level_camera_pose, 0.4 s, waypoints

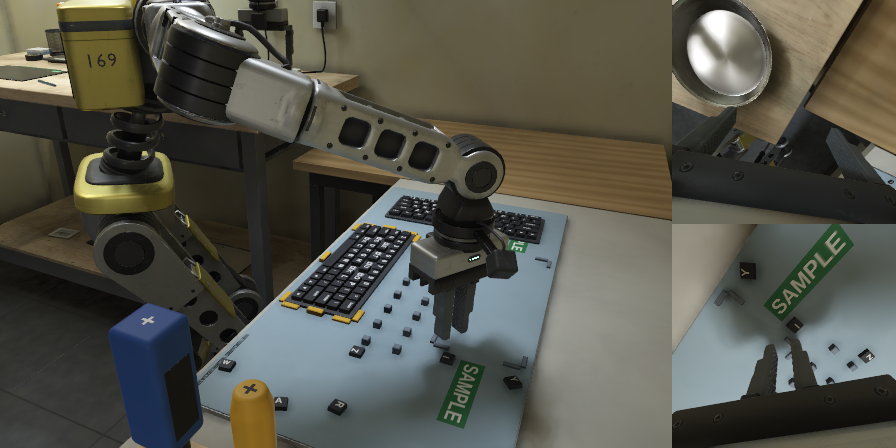R 143 409 570, 0 100 0, -86 0 -50, 18. L -175 216 1403, 0 100 0, 98 0 -19, 110. Base. Camera 452, 0 43 90, 100 0 0
R536602392500600500414500450018 L456554601500600500598500481110 B500500500

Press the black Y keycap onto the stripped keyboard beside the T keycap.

R551604375500600500403500477018
